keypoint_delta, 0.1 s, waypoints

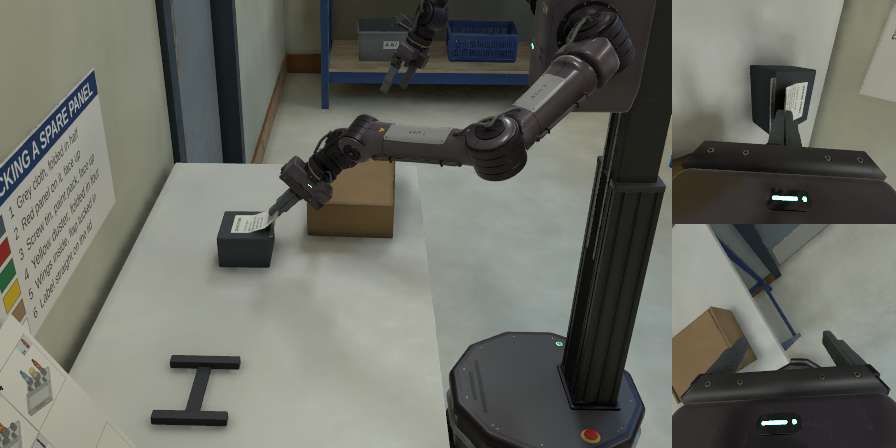R 155 715 1998, -42 91 1, 48 21 85, 110. L -132 806 1468, -71 71 2, -71 -71 2, 0. Base. Camera 1714, 0 50 87, 100 0 0

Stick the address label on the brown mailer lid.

R500501500 L491463501502500499495494499 B500500500
